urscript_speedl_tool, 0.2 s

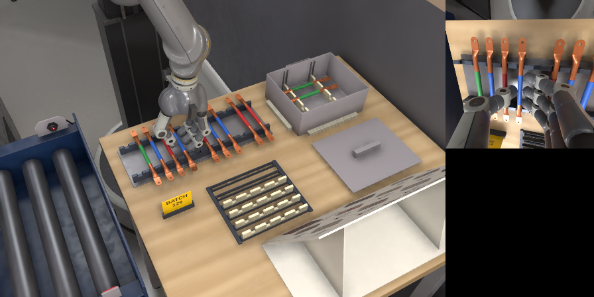R -116 835 765, -13 99 -7, 89 15 44, 10, tips 0 -17 175, 30 16 178, 0 16 178, -30 16 178. Base. Camera 1714, -1 75 66, 100 1 0

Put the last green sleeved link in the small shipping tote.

speedl(in_tool([-0.001, -0.008, -0.052, -0.02, 0.00, 0.00]), a=5)
rq_move(238)
set_thumb([0.000, 0.000, 0.000])
set_index([0.000, 0.000, 0.000])
set_middle([0.000, 0.000, 0.000])
set_ring([0.000, 0.000, 0.000])
set_base([0.000, 0.000, 0.00])
